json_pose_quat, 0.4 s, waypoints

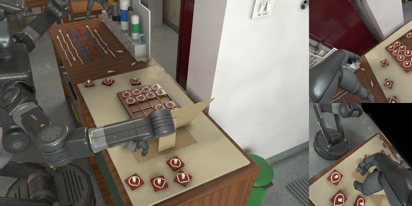R 397 -526 198, 8 2 -100, -33 94 -1, 23, tips 15 28 124, 24 66 125, 6 65 125, -10 41 66, -21 39 60. L 468 185 414, 0 0 -100, -100 0 0, 96, tips 15 12 123, 21 -106 124, 4 -106 125, -13 -107 122, -28 -104 102. Base. Camera 163 -1155 926, 33 72 -61, 91 -41 1
{"right": {"position": [0.397, -0.526, 0.198], "rotation": [0.043, -0.167, 0.985, 0.004], "gripper": 0.023, "thumb": [0.015, 0.028, 0.124], "index": [0.024, 0.066, 0.125], "middle": [0.006, 0.065, 0.125], "ring": [-0.010, 0.041, 0.066], "little": [-0.021, 0.039, 0.060]}, "left": {"position": [0.468, 0.185, 0.414], "rotation": [0.001, 0.707, -0.707, 0.000], "gripper": 0.096, "thumb": [0.015, 0.012, 0.123], "index": [0.021, -0.106, 0.124], "middle": [0.004, -0.106, 0.125], "ring": [-0.013, -0.107, 0.122], "little": [-0.028, -0.104, 0.102]}, "base": [0.000, 0.000, 0.000]}

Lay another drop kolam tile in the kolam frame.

{"right": {"position": [0.372, -0.514, 0.066], "rotation": [0.001, -0.340, 0.940, 0.002], "index": [0.024, 0.067, 0.125], "little": [-0.021, 0.039, 0.059]}, "left": {"rotation": [0.002, 0.707, -0.707, 0.000]}}
